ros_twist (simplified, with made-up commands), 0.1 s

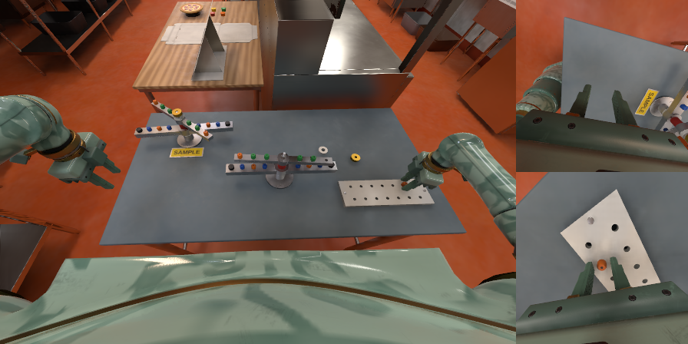R 388 -556 29, 0 -1 -100, -94 34 0, 30. L 350 396 188, 0 -2 -100, 100 1 0, 39. Base. Camera 102 -2 616, 51 -1 -86, -3 -100 0

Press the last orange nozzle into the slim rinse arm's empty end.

right_twist: {linear: {x: 0.000, y: 0.000, z: 0.000}, angular: {x: 0.00, y: 0.00, z: 0.00}}
right_gripper: {position: 0.000}
left_twist: {linear: {x: 0.000, y: 0.000, z: 0.000}, angular: {x: 0.00, y: 0.00, z: 0.00}}
left_gripper: {position: 0.039}
cmd_vel: {linear: {x: 0.000, y: 0.000}, angular: {z: 0.00}}
